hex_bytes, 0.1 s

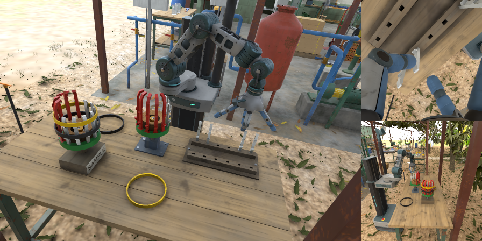R 335 537 803, 0 100 1, 26 -1 97, 30, tips 0 -25 157, 124 0 138, 0 25 157, -124 0 138. Base. Camera 714, 6 56 83, 99 -10 0

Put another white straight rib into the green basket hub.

7C180B81A7FC8007E6CF2800800800800800800800800800800800800800800800
